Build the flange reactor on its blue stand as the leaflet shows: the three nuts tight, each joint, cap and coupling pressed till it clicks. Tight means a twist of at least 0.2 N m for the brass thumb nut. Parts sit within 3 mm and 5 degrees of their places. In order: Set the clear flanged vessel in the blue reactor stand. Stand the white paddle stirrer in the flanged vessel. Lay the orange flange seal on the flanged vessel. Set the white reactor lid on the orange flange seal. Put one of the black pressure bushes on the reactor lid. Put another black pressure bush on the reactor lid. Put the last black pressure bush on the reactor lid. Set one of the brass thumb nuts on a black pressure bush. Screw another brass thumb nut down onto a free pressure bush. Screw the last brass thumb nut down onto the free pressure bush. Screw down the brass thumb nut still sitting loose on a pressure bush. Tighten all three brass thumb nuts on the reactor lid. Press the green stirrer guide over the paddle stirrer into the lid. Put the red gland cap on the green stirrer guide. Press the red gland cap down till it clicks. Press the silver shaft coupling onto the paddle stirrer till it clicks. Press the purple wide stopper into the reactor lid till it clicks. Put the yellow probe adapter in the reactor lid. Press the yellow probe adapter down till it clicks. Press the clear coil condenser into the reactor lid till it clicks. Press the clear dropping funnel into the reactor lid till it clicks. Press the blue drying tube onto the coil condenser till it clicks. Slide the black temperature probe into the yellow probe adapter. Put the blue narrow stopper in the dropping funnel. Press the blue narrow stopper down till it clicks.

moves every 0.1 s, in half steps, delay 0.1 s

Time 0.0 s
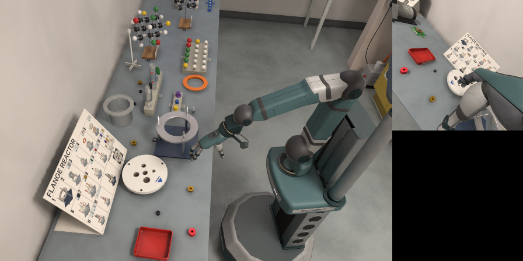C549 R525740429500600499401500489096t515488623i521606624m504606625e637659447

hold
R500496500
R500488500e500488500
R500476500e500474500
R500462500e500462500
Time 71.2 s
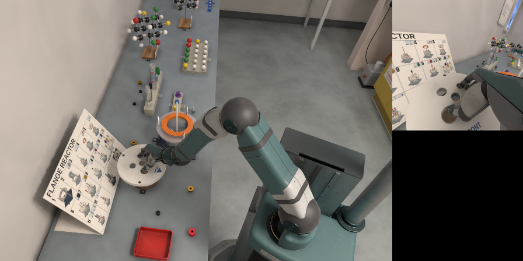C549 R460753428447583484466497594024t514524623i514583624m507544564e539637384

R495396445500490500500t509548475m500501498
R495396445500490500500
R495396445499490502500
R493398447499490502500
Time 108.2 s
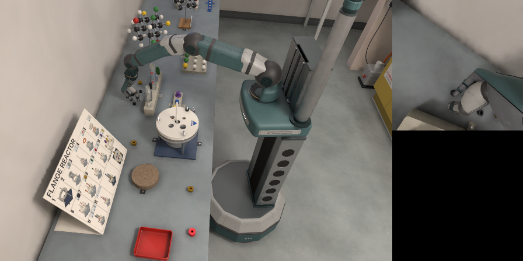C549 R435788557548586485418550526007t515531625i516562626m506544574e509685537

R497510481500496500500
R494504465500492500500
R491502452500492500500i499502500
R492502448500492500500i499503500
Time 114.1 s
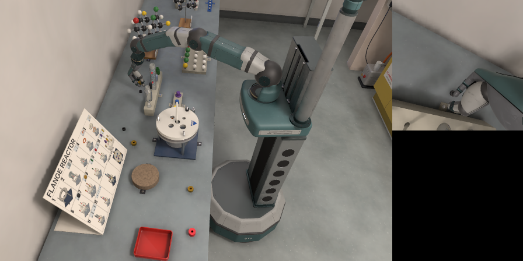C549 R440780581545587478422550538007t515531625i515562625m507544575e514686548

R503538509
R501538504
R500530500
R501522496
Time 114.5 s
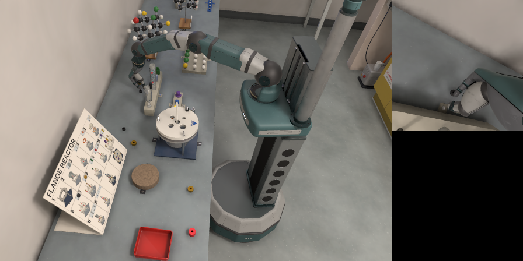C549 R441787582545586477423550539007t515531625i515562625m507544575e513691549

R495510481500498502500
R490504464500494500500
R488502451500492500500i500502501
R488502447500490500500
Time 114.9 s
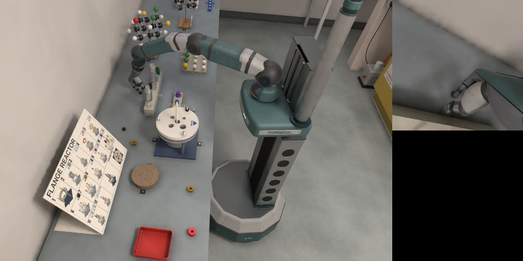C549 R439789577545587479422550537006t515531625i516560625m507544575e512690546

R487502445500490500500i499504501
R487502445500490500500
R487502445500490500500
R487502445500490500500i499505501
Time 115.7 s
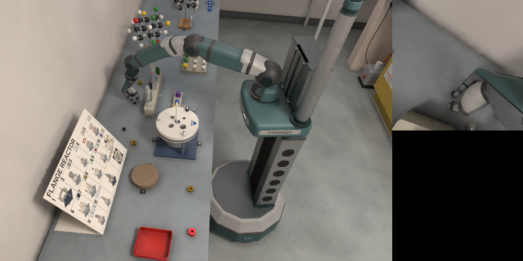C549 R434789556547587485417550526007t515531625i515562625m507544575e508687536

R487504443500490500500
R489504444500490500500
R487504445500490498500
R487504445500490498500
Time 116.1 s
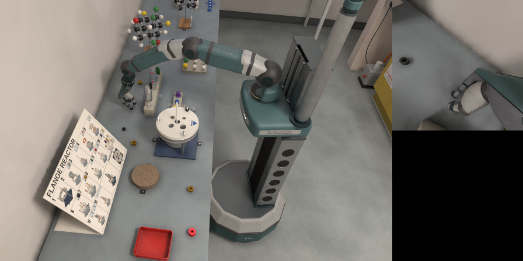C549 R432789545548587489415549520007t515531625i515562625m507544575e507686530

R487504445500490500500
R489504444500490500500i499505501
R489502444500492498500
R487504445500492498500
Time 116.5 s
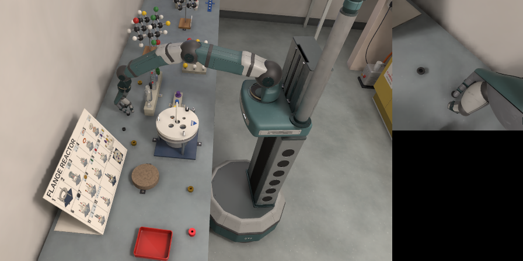C549 R429789534549587492414549514007t515531625i515562625m507544575e506687524

R488504449500492500500
R491504456500492500500
R494504473
R498504489i499505500
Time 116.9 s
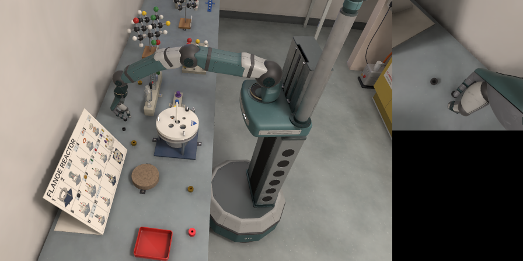C549 R427788524549587495414549509007t515531625i515562625m507544575e505689520

hold
hold
R500492500t500494500i499511501
R500482500i499512501
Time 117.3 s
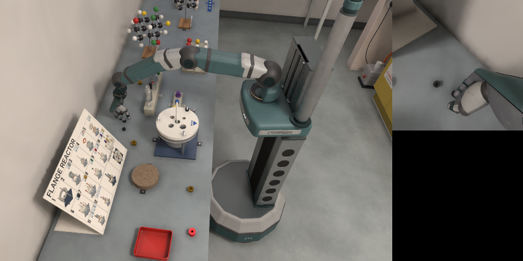C549 R426788524549587495414550509007t515531625i515563625m507544575e505689520

R500476500
R502476500i500499500
R500486500i501495500
hold
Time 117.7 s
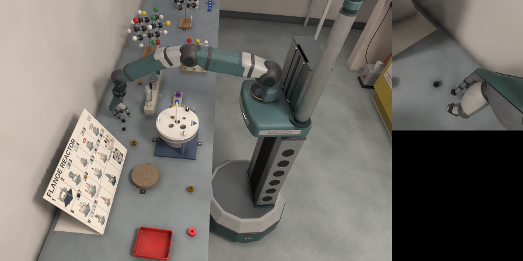C549 R427784524549587495414550509017t515526625i515572626m507544575e505686520

hold
hold
hold
Rt500496501i500505501m499500504
Rt500485502i501517502m499504521
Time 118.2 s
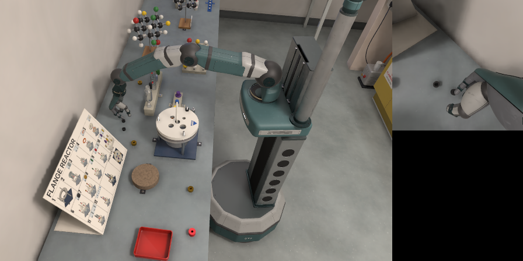C549 R426784524550587495414550509016t515525625i515569626m507544575e505686520

Rt500472500i502527500m497526542
Rt500468497i505530497m497552544
Rt500476496i505521496m497556528
Rm501536508
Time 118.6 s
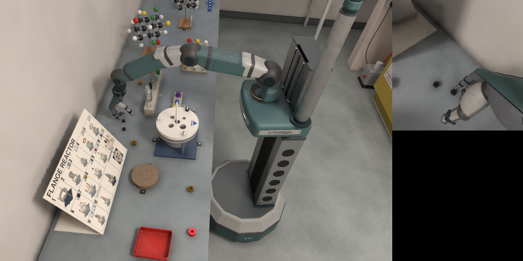C549 R426784524549587495414550509078t515496625i519599626m503578622e505686520

Rm501518500
hold
hold
hold
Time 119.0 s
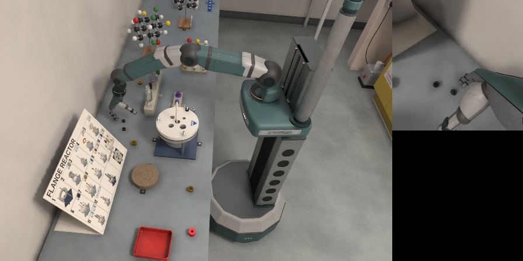C549 R426784524549587495414550509096t515488623i521606624m504606625e505686520

hold
R500496500500500510500t500504501i500497501m500497500
R500494500503498521500t500518502i500483502m500487500
R500492500504498527500
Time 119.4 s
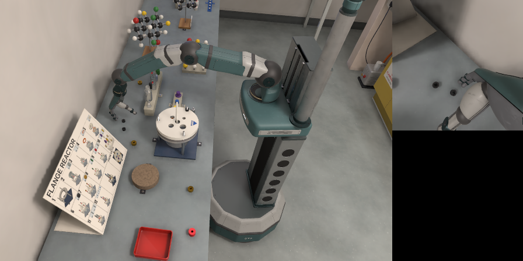C549 R426783524543590496410544509093t515493624i521600625m504602625e506680519

R500494498503500531500t500514500i500486500m500488500
R498492498503500533500t500511500i500489500m500488500
R498492498503500533500t500513500i500489500m500488500
R498492500503500533500t500515500i500488500m500488500
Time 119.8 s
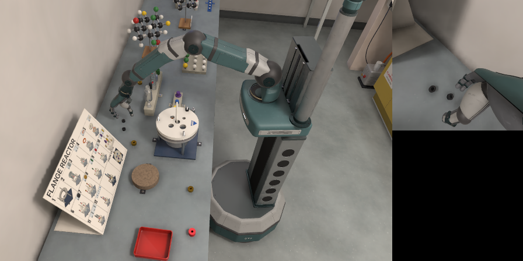C549 R425782524522598498403522510057t515511624i521582626m504585625e510669519

R500494500503500533500i500488500m500488500
R500496500503500529500t500509500i500493500m500488500
R500498500502500523500t500502500i500495500m500493500
R498498500t500502500i500496500m500495500
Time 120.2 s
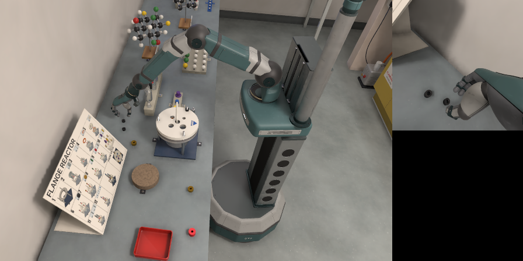C549 R424781524502600500401502510033t515523624i521571626m504571625e512664519

Rt501504499i500496499m500499500
R500500500500500500500t502522494i500485496m500493498
Rt501508499i500494499m500497500
R500502500t500497501i500503501m500500501
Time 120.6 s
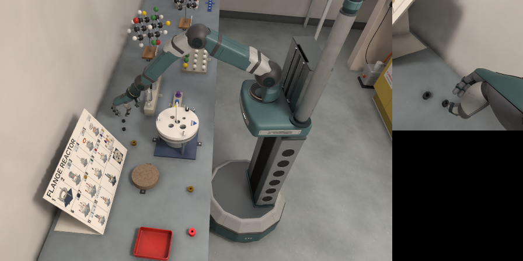C549 R424781524500600500401500510012t516537621i521560623m504566624e512664519

R498514500t499489503m500502501
R496528501
R496540501
R495544503
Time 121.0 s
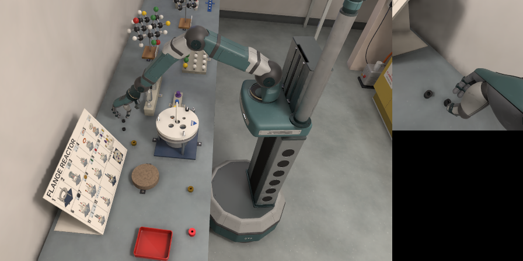C549 R423786524500600500401500510027t515526624i521568625m504568625e510668519

R498540502500500502500
R500530500
R500516500
hold
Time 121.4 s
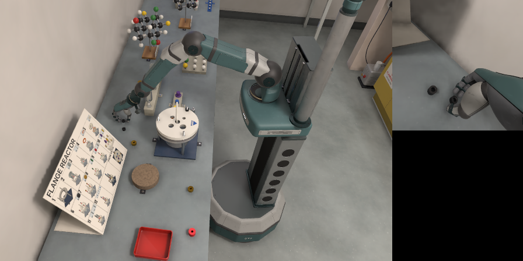C549 R423792524499600500401499510028t515526624i521568625m504568625e509672519

hold
Rt500505500i500496500m500495500
hold
Rt500506500i500495500m500495500
Rt500506500i500495500m500495500
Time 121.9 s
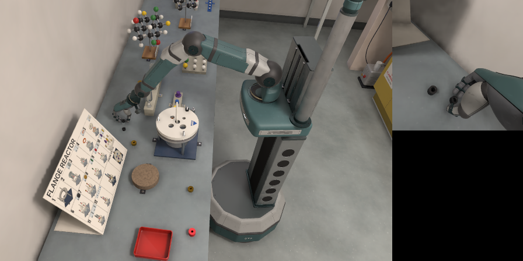C549 R423792524500600500401500510022t515527625i521564625m504564625e509672519

Rt500506500i500495500
Rt500503499i500499500m500499500
Rt501508498i500497499m500498499
Rt501510497i500495498m500497499
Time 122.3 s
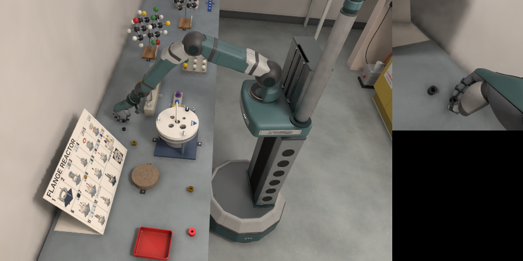C549 R423792524500600500401500510015t515530625i521560625m504561625e509672519

Rt501510498
hold
Rt500507498
hold
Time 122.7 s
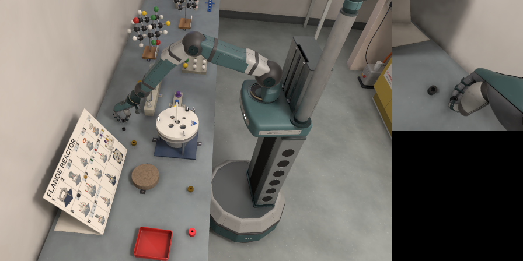C549 R423792524500600500401500510010t515534624i521559625m504559625e509673519

R500500500
R502480498
R509456495
R527436484500498500500t501505499
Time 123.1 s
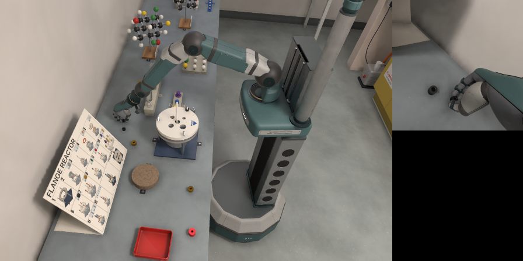C549 R423790524500600500401500510010t515534624i521559625m504559625e510669519

R546430469500494500500t500504499i499498499
R559430459500492500500
R566432454500492498500t501505499i500497500
R571430451500492498500t501506498i500496499m501497499
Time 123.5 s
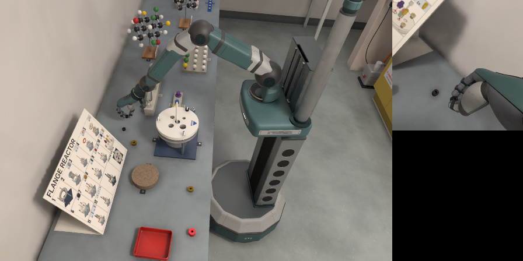C549 R433776517499600500400499506010t515534624i521559624m504559625e519652515

R573430449500492498500
R573430451500492500500i500495499
R571432451500490500500t500507499
R571432449500490498500
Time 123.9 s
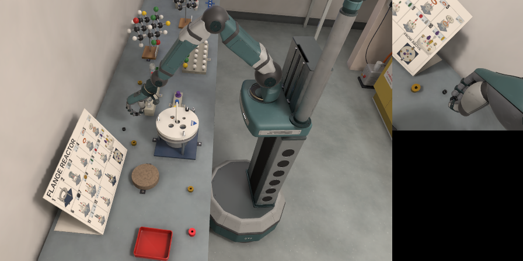C549 R448761508498600500400498500010t515534624i521558625m504559625e532637511

R573434447498490498500
R576440445498488498500
R576450445500488498500t501505498i499498499m500498499
R562466453500488498500t501503499i499499499
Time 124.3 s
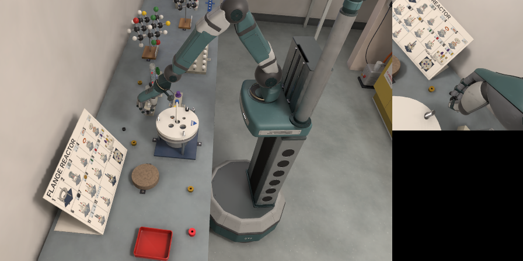C549 R463748497499600500400499492010t515534625i522558625m504559625e548625507

R546480465500492498500t500502499m500499499
R526492480t500503499
Rt500507498i500496499m500498499
R501500496m500497499
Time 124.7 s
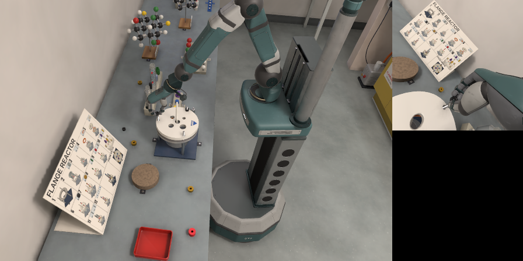C549 R472744492499600500401499487011t515533624i521559625m504559625e554623506

hold
R500500498500500500500
hold
R502504502t501507498
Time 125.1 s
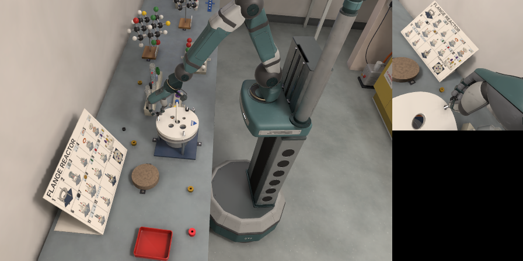C549 R472744491499600500401499487010t515534624i521559625m504559625e554623506

R503512509
R502518511500502500500
R503520509
R501524504
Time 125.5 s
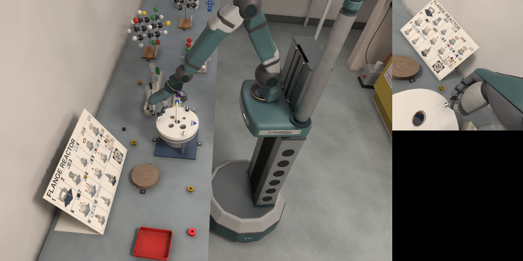C549 R472748493499600500401499488010t515534624i521559625m504559625e552624506

R502528502
R500532500
R500530500
R500522500
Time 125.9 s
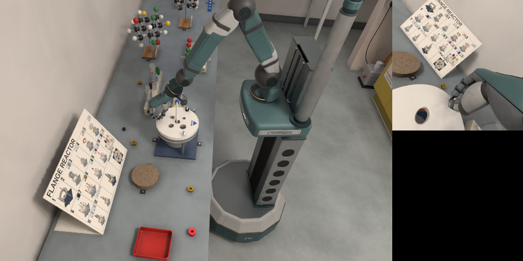C549 R472754493499600500401499488010t515534624i521559625m504559625e547626506

hold
hold
hold
Rt500505499m500498499
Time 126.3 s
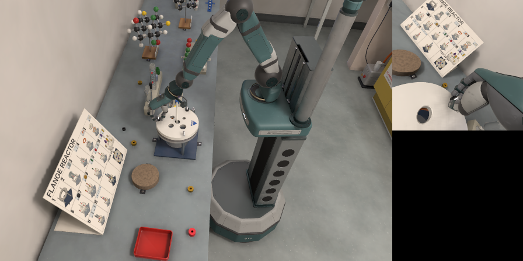C549 R472755493499600500401499488010t515534624i521559625m504559625e546627506

R500496500t500502500i500499500m500499500
R500484500t500499500i500501500m500501500
R500468500t500497500i500503500m500503500
R500454500t500495500i500505500m500505500
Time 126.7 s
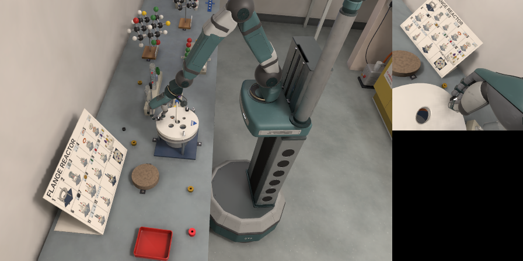C549 R472752493499600500401499488013t515533624i521560625m504561625e548625506

R500446500t500492500i500509500m500509500
R500440500t500494500i500507500m500506500
R500436500i500504500
R500442500
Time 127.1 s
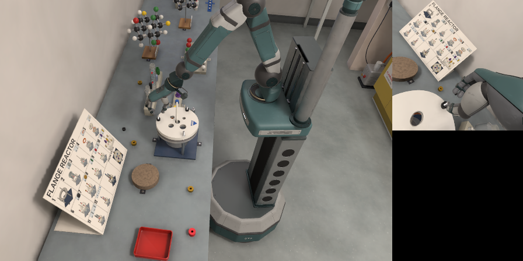C549 R472740493499600500401499488028t515526624i521568625m504568625e558621507

R500458502
R500478502
hold
hold
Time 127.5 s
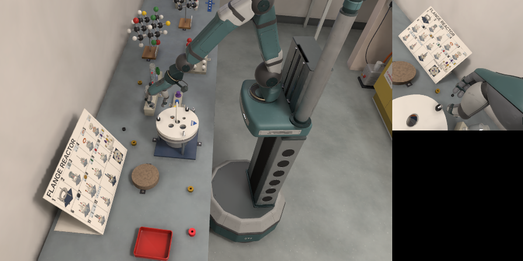C549 R472734493499600500401499488028t515525624i521568625m504568625e563619508

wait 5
B500500502
B499500508
B498500517
R500500500 B498500526
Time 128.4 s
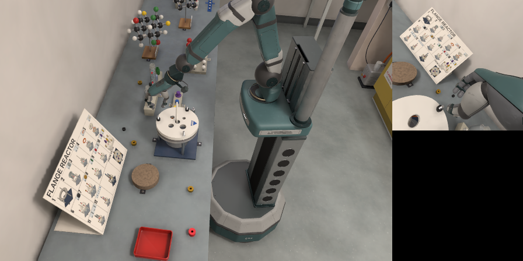C549 R473734490499600500401499486028t515525624i521568625m504568625e563619507

B497500534
B496500542
R500500498 B495500550
B495500557
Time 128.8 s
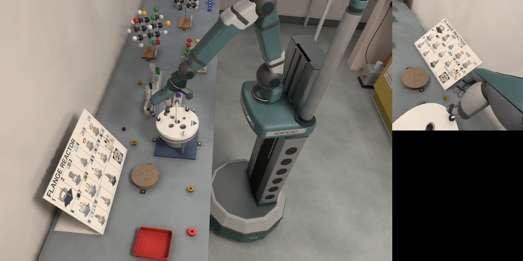C549 R478734475499600500403499474028t515525624i521568625m504568625e565619502

B495500564
R500500500 B494500569
B494499575
B493499579
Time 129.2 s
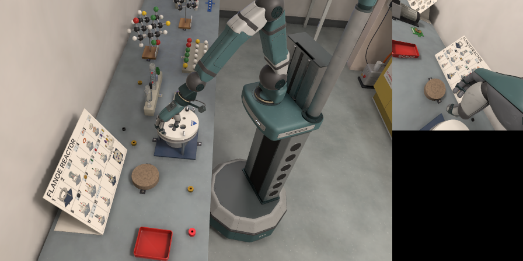C549 R490734451499600500410499456028t515525624i521568625m504568625e571619495

B493499581
R500500500 B493499584
B493499585
B493499586
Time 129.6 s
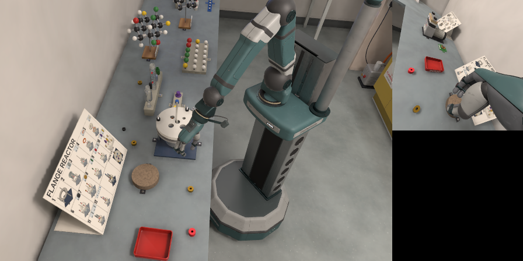C549 R512734426500600500424499435028t515525624i521568625m504568625e579619488

B493499586
B493499584
B493499581
B494499577
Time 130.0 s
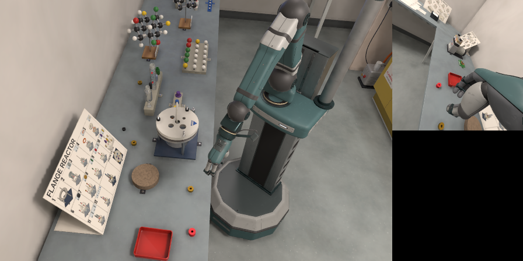C549 R539734407500600499442499419028t515525624i521568625m504568625e589619483

B494499573
B495499569
B495499563
B496499556
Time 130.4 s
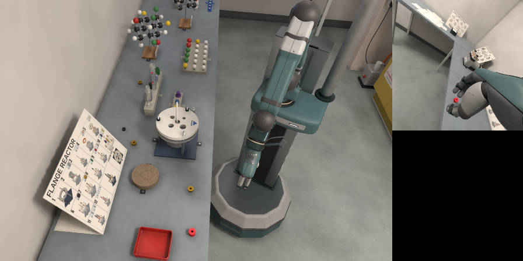C549 R561734397500600499457499410028t515525624i521568625m504568625e595619482

B496499549
B497499541
R498500501 B498499533
B499499524
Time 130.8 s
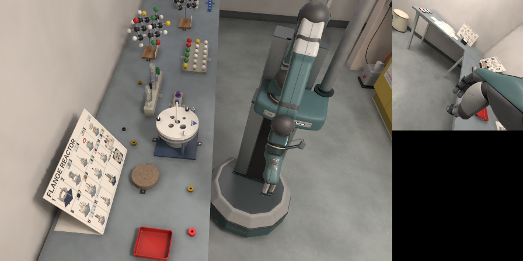C549 R579734393500600499471499404028t515525624i521568625m504568625e603619481

B499499515
R498500500
hold
hold
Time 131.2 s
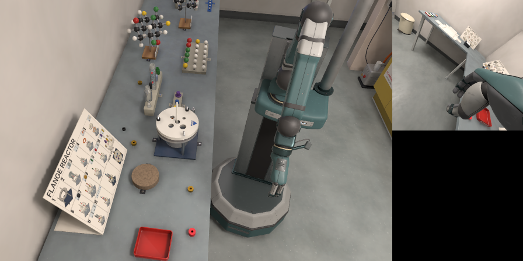C549 R582734392500600499473499404028t515525624i521568625m504568625e604619481

hold
hold
R500500500500500500500 B500500500
E492500
E470499
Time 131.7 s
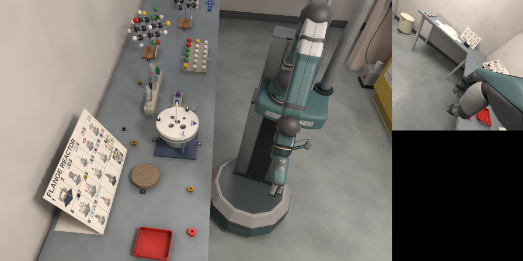C549 R582734392500600499473499404028t515525624i521568625m504568625e604619481

E437498
E403496
E374495
E355494
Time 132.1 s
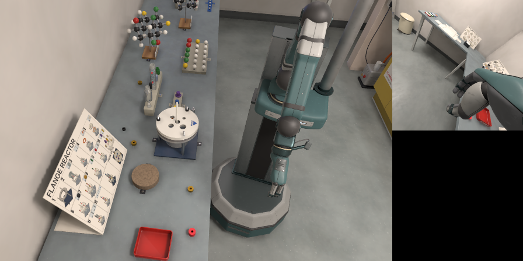C549 R582734392500600499473499404028t515525624i521568625m504568625e604619481

E349494
E356494
E376495
E406496
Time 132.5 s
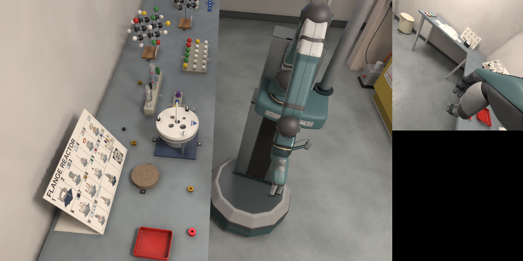C549 R582734392500600499473499404028t515525624i521568625m504568625e604619481

E442497
hold
hold
hold
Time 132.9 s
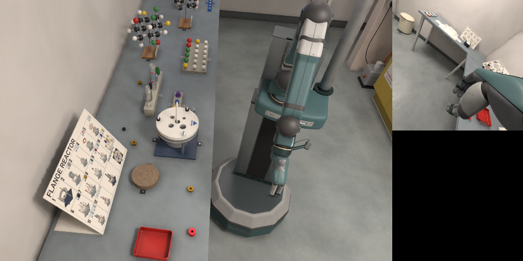C549 R582734392500600499473499404028t515525624i521568625m504568625e604619481

hold
hold
hold
R479502512500506500500
R454504528500512500500
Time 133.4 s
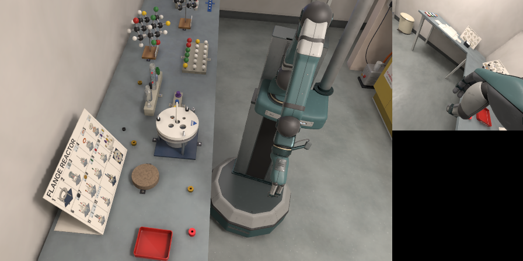C549 R581734393500600499472499404028t515525624i521568625m504568625e603619481

R427508543500520500500
R409510550500524500500
R400512554500528500500
R399512558500528500500
